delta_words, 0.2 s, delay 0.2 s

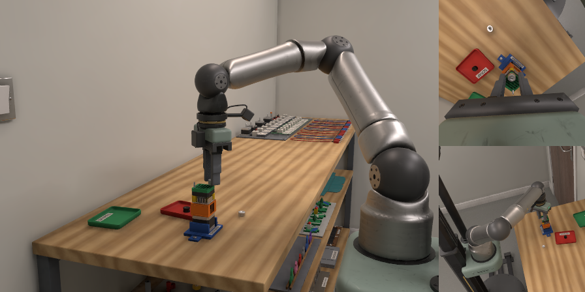R -18 284 1032, 0 100 0, 43 0 -91, 28. Camera 414, 0 20 98, 100 0 0

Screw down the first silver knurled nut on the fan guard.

R right 0 cw 1 close 22
